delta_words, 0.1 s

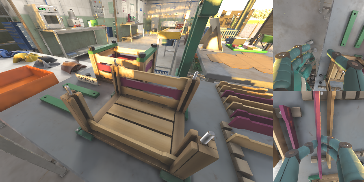R 404 220 109, -6 99 -10, -38 -11 -92, 1, tips 0 -9 144, 12 10 146, -12 10 147. L -345 41 75, 0 100 0, 28 0 96, 39, tips 0 29 145, 12 -27 146, -12 -28 147. Base. Head -5 38. Camera 293, 0 62 79, 100 0 0

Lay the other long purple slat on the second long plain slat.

R up 46 away 1 tipaway 0 close 1t500529481i500476487m500474486 L right 0 open 1t500500500i500500500m500500500 B500500500 E500500
